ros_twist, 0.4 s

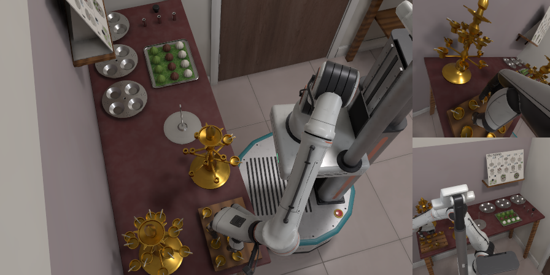R 425 417 89, 11 7 -99, 73 -68 3, 21, tips 21 37 177, 22 97 178, 9 61 105, -14 57 94, -31 55 84. Base. Camera 497 717 1358, -3 -47 -88, -100 7 0

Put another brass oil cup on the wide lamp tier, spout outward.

twist: {linear: {x: 0.047, y: -0.012, z: -0.058}, angular: {x: -0.06, y: 0.06, z: 0.12}}
gripper: {position: 0.021}
thumb: {thumb_x: 0.000, thumb_y: 0.000, thumb_z: 0.000}
index: {index_x: 0.000, index_y: 0.000, index_z: 0.000}
middle: {middle_x: 0.000, middle_y: 0.000, middle_z: 0.000}
ring: {ring_x: 0.000, ring_y: 0.000, ring_z: 0.000}
little: {little_x: 0.000, little_y: 0.000, little_z: 0.000}
cmd_vel: {linear: {x: 0.000, y: 0.000}, angular: {z: 0.000}}
